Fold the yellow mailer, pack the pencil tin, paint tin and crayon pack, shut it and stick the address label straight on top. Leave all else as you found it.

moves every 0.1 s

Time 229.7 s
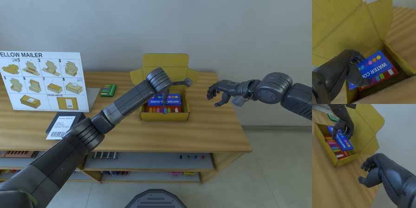C548 R566611348491599515451483586026t515526624i521567625m504568626r488568621l472570609e633562261 L512624362507600500499500400064t515494625i521415625m504415625r488415621l472418610e443601298 E500547

L499536502
L499527500
L499518499
L499508499
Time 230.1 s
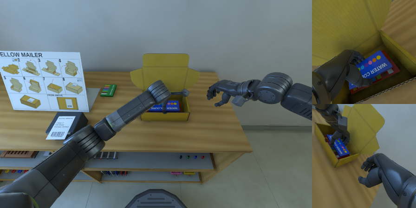C548 R566610348491599515451483586026t515526624i521567625m504568626r488568621l472570609e633562261 L512636363507600500499500400064t515494625i521415625m504415625r488415621l472418610e443606295 E500547

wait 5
L498499499
hold
hold
hold
Lt500480498i500510499m500506499r500503500
Lt500501500i500501500m500501500r500501500
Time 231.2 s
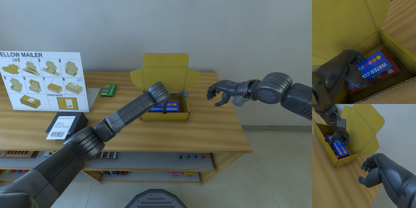C548 R566611348491599515451483586026t515526624i521567625m504568626r488568621l472570609e633562261 L512637363507600501499501400064t515494625i521415625m504415625r488415621l472418610e443606295 E500547

Li500499500m500499500r500499500l500499500
Lt500501500i500498500m500498500r500498500l500498500
Lt500500501i500497500m500497500r500497500l500497500
Lt500501500i500497500m500497500r500497500l500497500
Lt500506500i500492500m500490500r500491500l500489497
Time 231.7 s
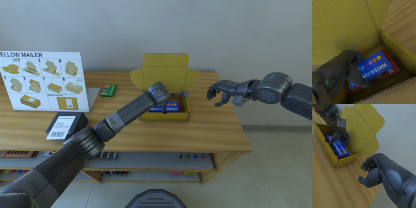C548 R566611348491599515451483586026t515526624i521567625m504568626r488568621l472570609e633562261 L512637363507600500499501400072t515498625i521411625m504412625r488412621l472414610e443606295 E500547

Lt500510499i500487500m500483500r500488500l500485495
Lt500514498i500484499m500479500r500486500l500484493
Lt500515495i500484495m500483496r500484497l500485491
Lt500514493i500486493m500487494r500484495l501490493
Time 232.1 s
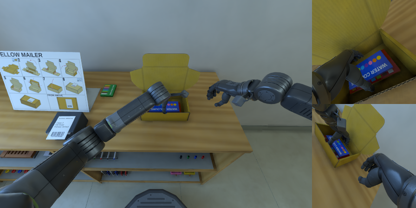C548 R566611348491599515451483586026t515526624i521567625m504568626r488568621l472570609e633562261 L512637363507600500499500400096t515513623i521394624m504391624r487395621l473398603e443606295 E500547

Lr500488495
Lt500505497m500494496
Lt501506497i500498499m500493496l499496497
Lt500507497
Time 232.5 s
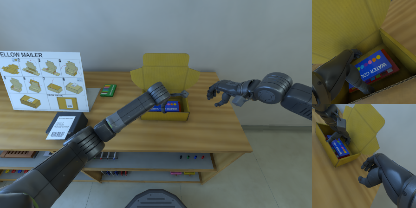C548 R566611348491599515451483586026t515526624i521567625m504568626r488568621l472570609e633562261 L512637363507600500499500400096t515517619i521384618m504388620r487384616l474393600e443606295 E500547

Lt501508497m500491497
L499498499500501500500t501509496
Lt502510496m500490497l499496497
L499490498t503511495
